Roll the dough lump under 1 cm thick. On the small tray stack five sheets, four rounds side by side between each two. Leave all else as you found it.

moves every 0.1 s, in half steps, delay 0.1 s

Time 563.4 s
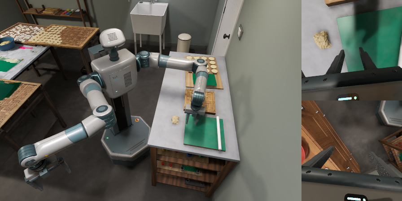C546 R378734334500600500579500561128e442671388 L574764442499600500598501479051e590697525

L578510448
L558524462
L536538477
L518544490e494520485
L506540497e496516487
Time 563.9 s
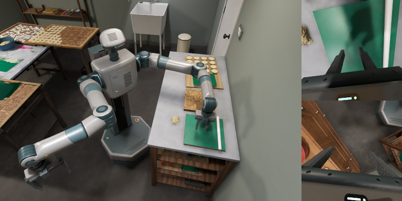C546 R378734333500600500579500561128e442671388 L588767432499600500598501480051e587699517

L500526500
L498512500498500498533
hold
hold
hold
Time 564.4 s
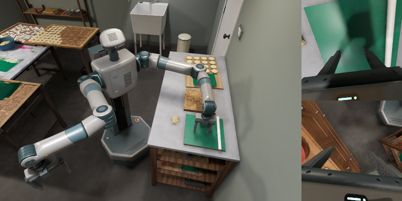C546 R378734334500600500579500561128e442671388 L589773431500600500598500479084e587701517

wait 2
L499484504
L499468504
L500440502
L502422500500500500491
L524420499
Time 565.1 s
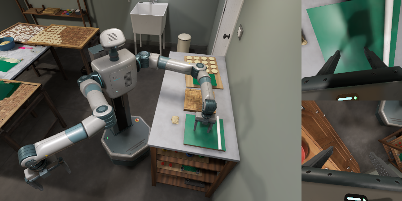C546 R378734334500600500579500561128e442671388 L590767431500600499598500480084e587698517

L551432497500500500485
L583458496
L606482495500498500488
L618496494
L614502496500500500495
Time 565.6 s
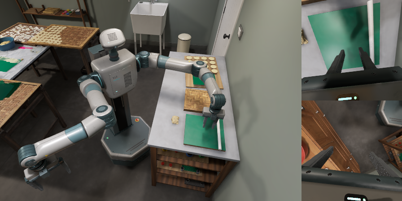C546 R378734334500600500579500561128e442671388 L601757430500600500598500480049e586694514

L593502497
L567500499
L538500501
hold
hold
